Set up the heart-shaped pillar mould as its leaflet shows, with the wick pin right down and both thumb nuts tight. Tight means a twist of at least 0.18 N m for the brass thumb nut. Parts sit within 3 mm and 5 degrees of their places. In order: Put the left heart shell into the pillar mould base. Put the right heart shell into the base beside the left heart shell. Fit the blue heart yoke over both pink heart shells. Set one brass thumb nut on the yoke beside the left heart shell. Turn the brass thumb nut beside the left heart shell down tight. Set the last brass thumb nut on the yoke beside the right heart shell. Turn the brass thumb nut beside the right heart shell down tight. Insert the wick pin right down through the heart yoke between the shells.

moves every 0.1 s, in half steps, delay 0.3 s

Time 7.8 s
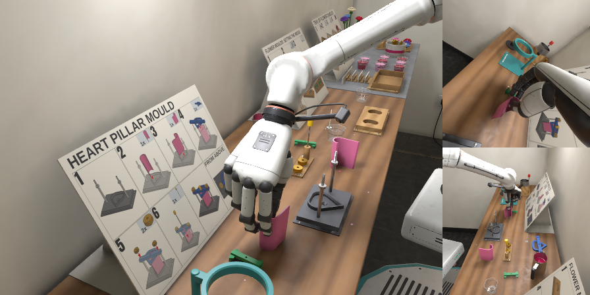C527 R519621405500600501446500416008t521552677i534581678m509581678r486557594l470556585e627519451

R502484500t500501500i499498500m500499500
R502462500t501509497i498495498m500496498r500500498l500500498
R512438509498510500500t502519493i497492496m499492495r500500496l501500496
R530420522500528500500t503525490i497489495m499489494r500500496l501501496
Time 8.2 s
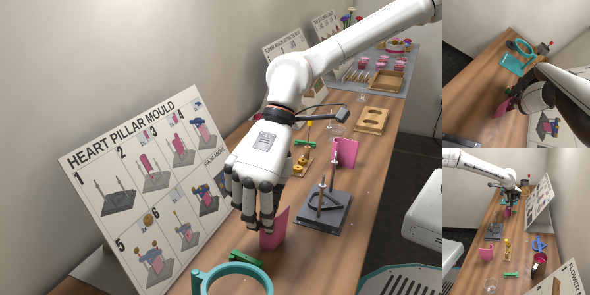C527 R519621405500600501446500416000t521556677i534575679m509576678r486557594l470556585e628519451

R546408532500542500500t503523491r500500496l501501496
R555400536500550500500i498487495r500500496l501501496
R559400539502554500500m499489495r500501496
R560398539502556500500r500501496l500501497
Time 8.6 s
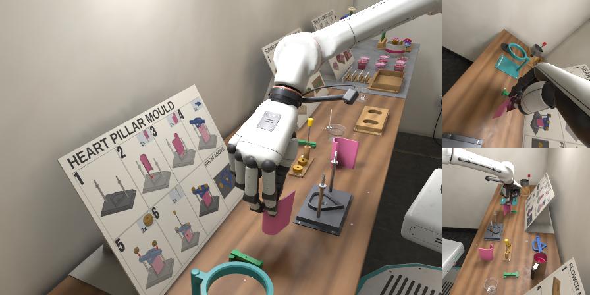C527 R523607408500600500435500424000t521559676i533575678m509575677r486557590l470556581e642514453

R555408536502552499500r500501496l500501497
R544426531502542499500
R528448521504528499500t503523491r500501497l500501497
R514474510
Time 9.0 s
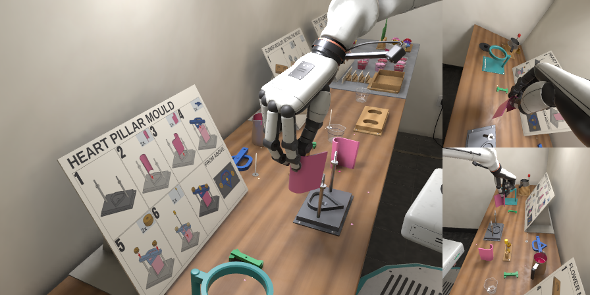C527 R536585416499600498410498456000t521559676i535574678m508574677r486557584l470558576e667512458

R503494503503502497500r499502498l500501498
hold
hold
Rr500502499
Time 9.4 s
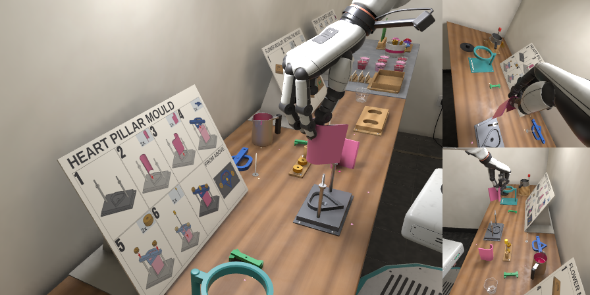C527 R541577419498600500404498472000t521559676i535574678m508574677r486558581l469559573e672512459

hold
R502500500
hold
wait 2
B501496500
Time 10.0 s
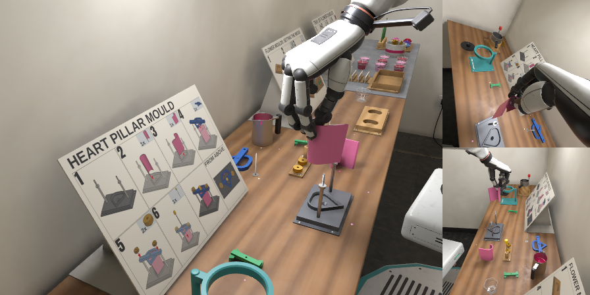C527 R541577419500600500404500472000t521559676i535574678m508574677r486561580l469559572e671512459

B503485500
R503498505 B507470500
B509460500
B509459500
B507469500
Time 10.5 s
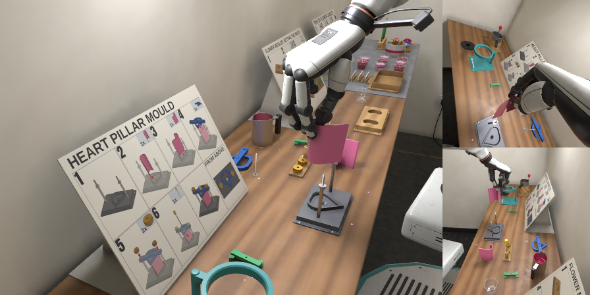C527 R543577423500600500404500472000t521559676i535574678m508574677r486561580l469559572e675512465

B504483501
hold
hold
hold
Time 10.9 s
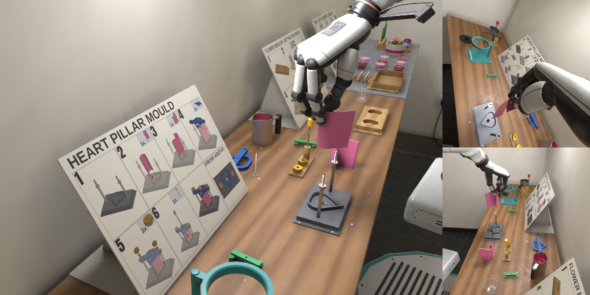C527 R551577438499600500404499472000t521559676i535574678m508574677r486561580l469559572e681512477

hold
R501524502
R501550502
R501560502
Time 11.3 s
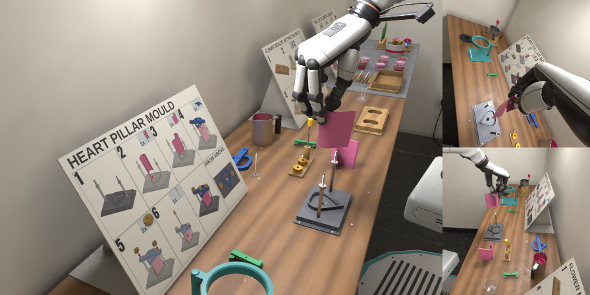C527 R550577437500600500404500472000t521559676i535574678m508574677r486561580l469559572e681512477

R503552505
R503538503
R501522502
R501508502
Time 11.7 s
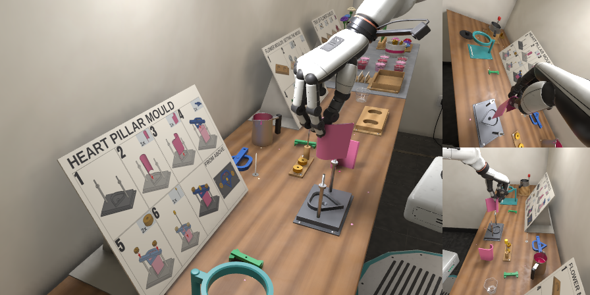C527 R550589437500600500404500472000t521559676i535574678m508574677r486561580l469559572e680512477

R501504502
R502500500
hold
hold
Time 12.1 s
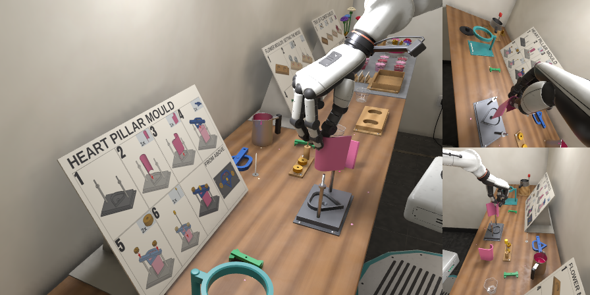C527 R550592438500600500404500472000t521559676i535574678m508574677r486561580l469559572e680512477

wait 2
R500520500496498499500
R500544498494496499500
R500562498i496487495m500490495
R502566500
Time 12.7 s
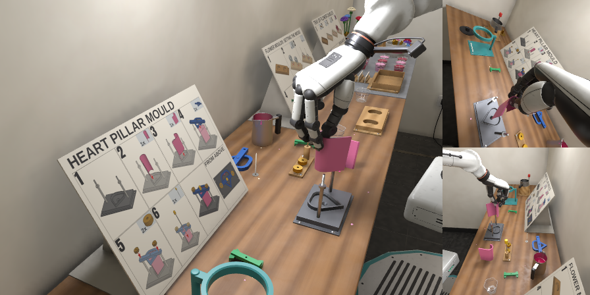C527 R550592437499600500404499472000t521559676i535574678m508574677r486561580l469559572e679512477

R503568503
R503558505
R503544505
R503530505
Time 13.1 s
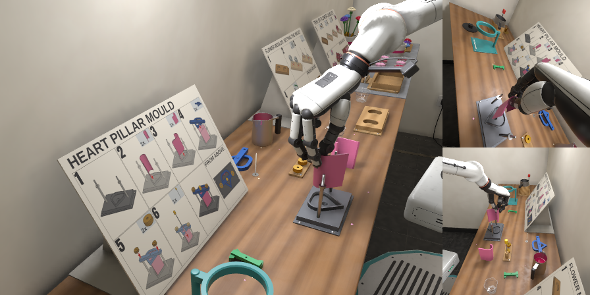C527 R550606436501600498405500470000t521559676i535573678m509574677r486561580l469559572e675512476

R501522502
R501516502
hold
R501500502
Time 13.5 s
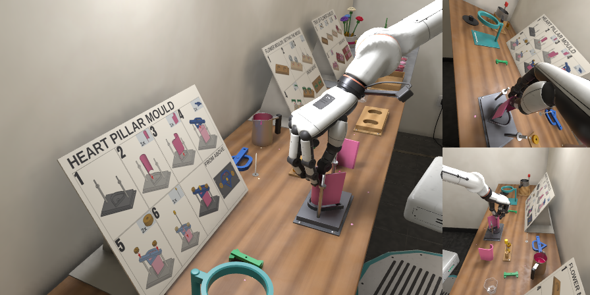C527 R550616437500600498404500470000t521559676i535573678m509574677r486561580l469559572e672512475

hold
hold
Rt501512496i498494498m499495498
Rt500499500i500499500m500499500
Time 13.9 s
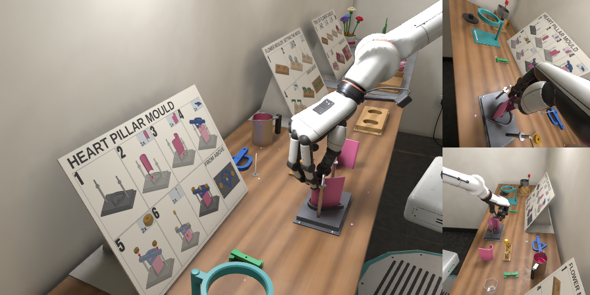C527 R550617437500600498404499470000t521559676i535573678m509574677r486561580l469559572e672512475

Ri500501500m500501500
R502500500t500499500i500502500m500502500
Rt500499500i500502500m500503500
Rt500498500i500503500m500503500
Rt500492500i500510500m500508500r500497504l501498504
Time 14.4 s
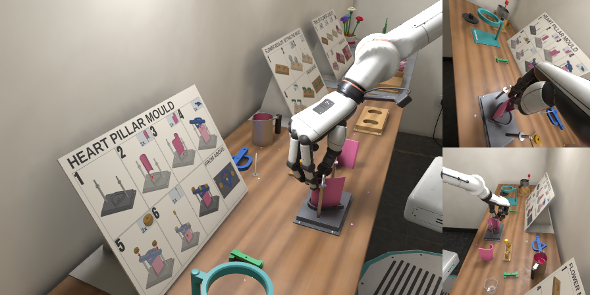C527 R550617437500600498404499471000t521556677i535576678m509576678r486561580l469559572e672512475

Ri499508500r500496505l500498504
Rt500495500r500498508l501498508
Rr500499505l501499506
Rl500500504
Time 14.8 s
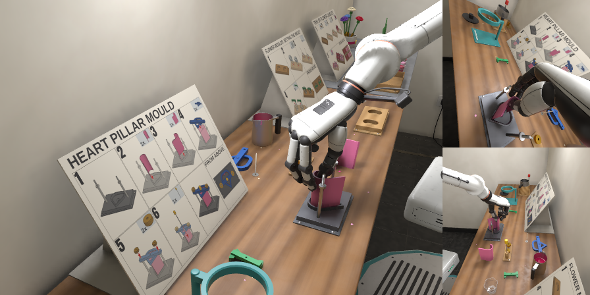C527 R550617437500600498404500470013t521550677i535584678m509583678r486558583l469557575e672512475

Rr500500503l500500502
Rr500500503l500500503
Rr500500503l501499503
Rr500500503
R502486500t500496500i500504500m500504500
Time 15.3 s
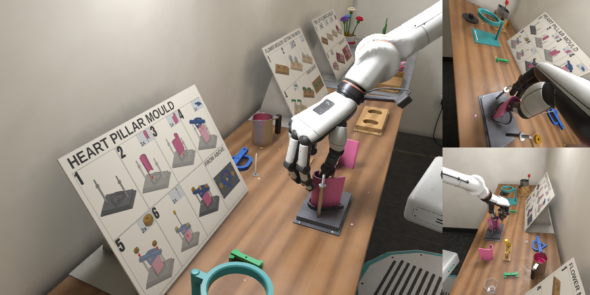C527 R550617437500600498404500470015t521548677i534584678m509585678r486557590l469556582e672512475

R501466502
R507448512500508500500
R517444531500524500500
R522452546500540498500
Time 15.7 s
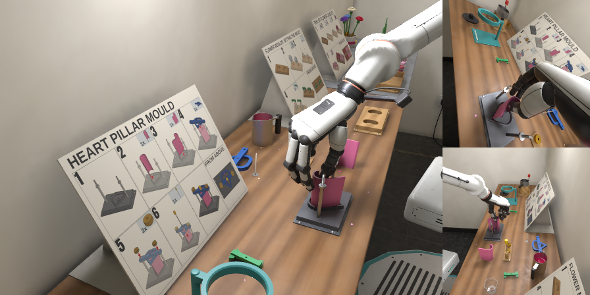C527 R550616437500600498404499470020t521546677i534587678m509587678r486557593l470555585e673512475

R518464554502550499500
R503474556504554499500
R485482552504554499500
R467486550502556499500
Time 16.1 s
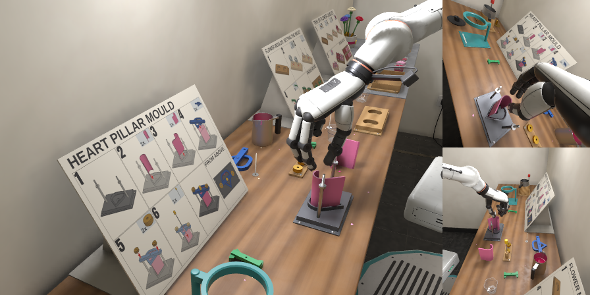C527 R554605444500600496400500492023t521544677i534588678m509589678r486557593l470555585e684512478

R452492546505558497500
R449498541505556497500
R462500538504556499500
R483500537504556499500
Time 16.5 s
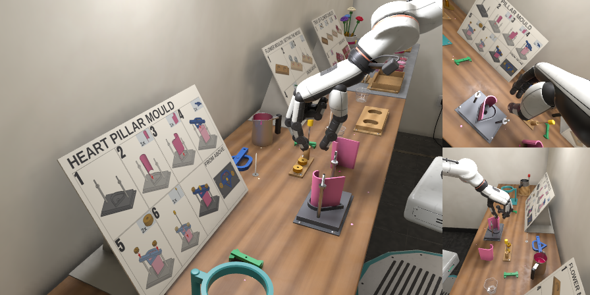C527 R550601456499600496406501534023t521544677i534588678m509589678r486557593l470555585e677512476

R506500536504558499500
R526502537504558499500
R543500535504556499500
R557500534504556499500
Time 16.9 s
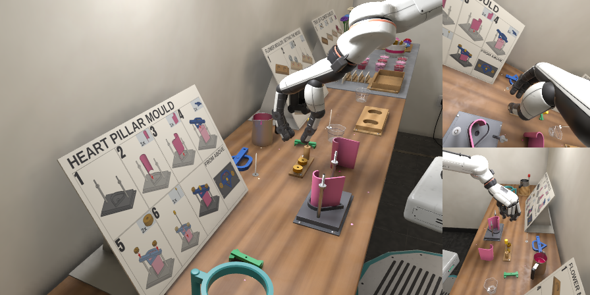C527 R544601465500600497433502574023t521544677i534588678m509589678r486557593l470555585e666512473

R568500533502556499500
R574500532501556496500
R578502533501558496500
R578502535503558497500
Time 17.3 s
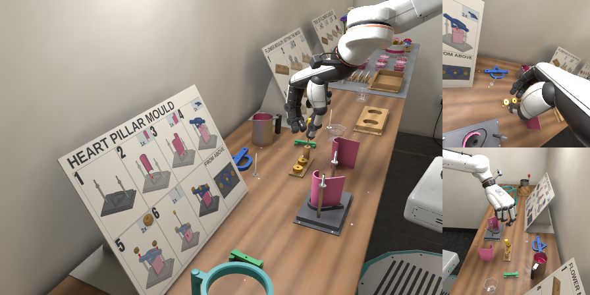C527 R553601472498600499465501594023t521544677i534588678m509589678r486557593l470555585e667512473

R577504537503558495500
R573510538501558494500
R570518542501558496500
R560526541501552496500
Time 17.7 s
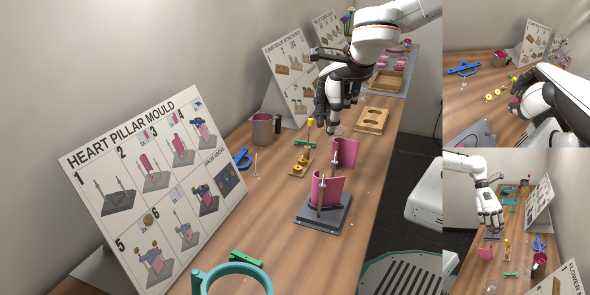C527 R570601479497600499507501600023t521544677i534588678m509589678r486557593l470555585e670512474

R542532539501542496500
R527532533501530496500
R515522522501518496500
R509512513500510498500
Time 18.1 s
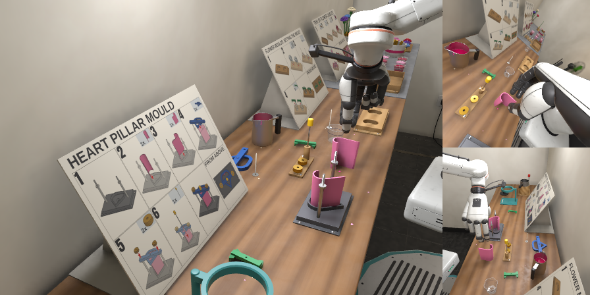C527 R584605487498600500546501589023t521544677i534588678m509589678r486557593l470555585e670512475

R505506505
R503502503500502498500
hold
R501498502500500500500
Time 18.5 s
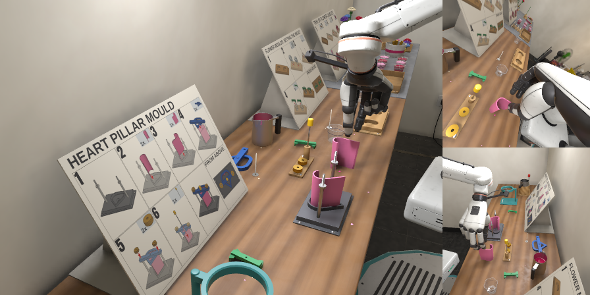C527 R586610491499600500557501582023t521544677i534588678m509589678r486557593l470555585e669512474

R502498500
hold
hold
R500518502
